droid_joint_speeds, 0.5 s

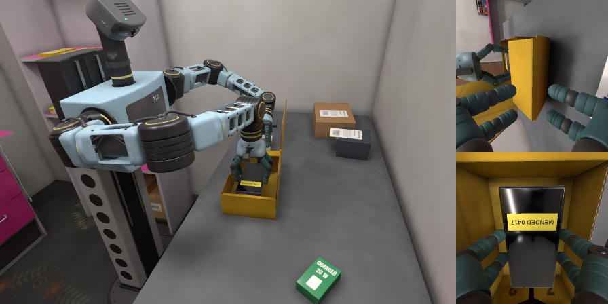R joints 101 14 -101 94 -81 81 75, 432 13 855, 1 0 -100, -100 -6 -1, 70, tips 19 -42 131, 19 44 131, -19 43 131, -19 -43 131. L joints 77 82 -98 104 155 -58 -98, 422 216 855, 6 -91 -42, -3 42 -91, 35, tips 19 26 110, 19 -25 110, -19 -26 110, -19 26 110. Torso joints 582. Base. Camera 593 -657 1342, -29 82 -50, 95 29 -7

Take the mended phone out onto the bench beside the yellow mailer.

[0.11, 0.68, -0.03, 0.43, 0.01, 0.07, -0.25, 0.51, 0.000, 0.000, 0.000, 0.000, 0.000, 0.000, 0.000, 0.000, 0.000, 0.000, 0.000, 0.000, 0.00, 0.00, 0.00, 0.00, 0.00, 0.00, 0.00, 0.69, 0.000, 0.000, 0.000, 0.000, 0.000, 0.000, 0.000, 0.000, 0.000, 0.000, 0.000, 0.000, -0.001, 0.000, 0.000, 0.000]
